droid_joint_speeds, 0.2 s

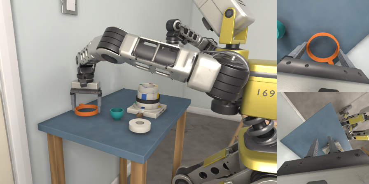R joints 109 70 -78 123 -67 111 -11, 320 -280 182, 0 0 -100, -93 37 0, 32. L joints 105 10 -125 56 -59 74 -34, 571 99 25, 0 0 -100, 94 33 0, 99. Torso joints 227. Base. Camera 45 754 333, 39 -88 -27, -91 -41 4

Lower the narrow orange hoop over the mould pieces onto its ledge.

[0.00, 0.00, 0.00, 0.00, 0.00, 0.00, 0.00, 0.71, 0.29, 0.07, 0.18, 0.13, 0.02, 0.30, -0.42, 0.19, 0.000, 0.000, 0.000, 0.00]
